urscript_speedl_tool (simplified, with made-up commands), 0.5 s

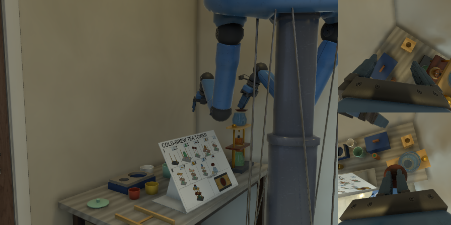R 405 152 1689, -36 88 30, 66 1 75, 16. L 200 195 1820, -6 86 50, 97 17 -19, 94. Base. Camera 531, 0 11 99, 100 0 0

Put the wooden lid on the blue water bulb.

right: speedl(in_tool([0.026, 0.098, 0.025, -0.08, 0.00, 0.14]), a=5)
right: rq_move(234)
left: speedl(in_tool([0.000, 0.000, 0.000, 0.00, 0.00, 0.00]), a=5)
left: rq_move(0)
set_base([0.000, 0.000, 0.000])
